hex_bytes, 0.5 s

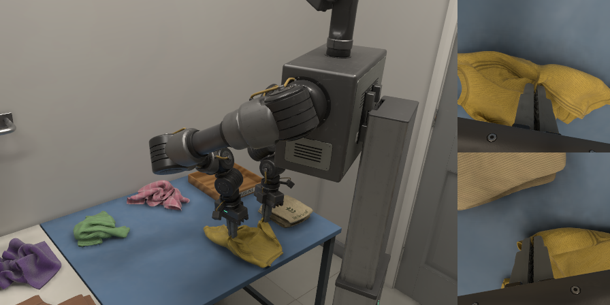R 171 902 1406, -5 100 -5, 60 -1 -80, 3. L 47 880 1270, 10 99 8, -72 1 69, 3. Base. Camera 1755, 2 41 91, 100 -4 0

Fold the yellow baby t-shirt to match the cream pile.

7FF82482781081F980FEE9CE8576F9800852620FEE800800800
